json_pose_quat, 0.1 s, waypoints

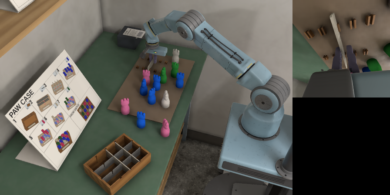R 636 -319 845, 0 0 -100, -100 0 0, 13. Base. Camera 202 998 1866, 24 -69 -68, -94 -34 1
{"arm": {"position": [0.636, -0.319, 0.845], "rotation": [0.001, 0.707, -0.707, -0.001], "gripper": 0.013}, "base": [0.000, 0.000, 0.000]}

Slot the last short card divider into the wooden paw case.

{"arm": {"rotation": [-0.001, 0.711, -0.703, 0.001], "gripper": 0.000}, "base": [0.000, 0.001, 0.000]}
